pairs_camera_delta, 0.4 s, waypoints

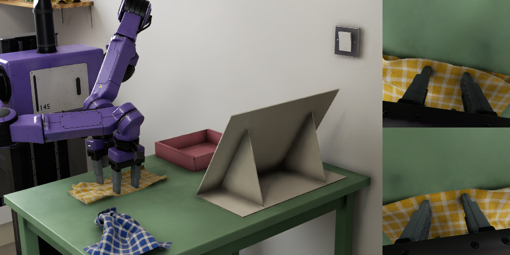R -189 168 1805, -6 92 39, -78 20 -60, 52. L -247 149 1876, 11 98 18, 78 -20 60, 52. Base. Camera 685, -3 -96 -28

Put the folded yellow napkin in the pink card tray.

R: position x=+0 y=+4 z=+2 grip=-19 | L: position x=+0 y=+3 z=+1 grip=-13 | base forward=+0 left=+0 turn_left=+0.0
